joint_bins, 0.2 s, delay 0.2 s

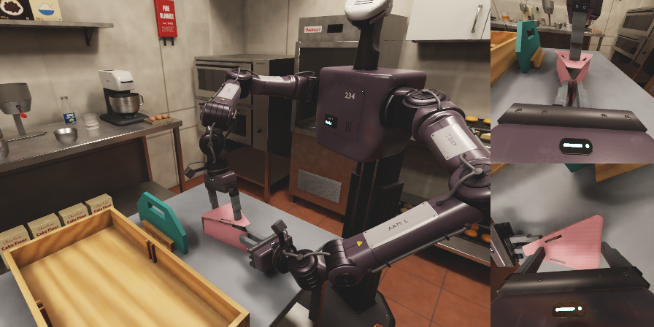R joints 98 15 -105 74 -68 20 -39, 546 0 81, -5 25 -97, 20 -95 -25, 110. L joints 71 56 -114 89 15 41 -113, 525 98 47, 21 -96 -20, -98 -22 1, 15. Torso joints 749. Base. Camera 800 640 540, -41 -82 -41, -89 45 -1

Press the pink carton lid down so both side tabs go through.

128 129 127 128 128 128 126 250 128 128 128 128 128 128 128 28 128 128 128 128
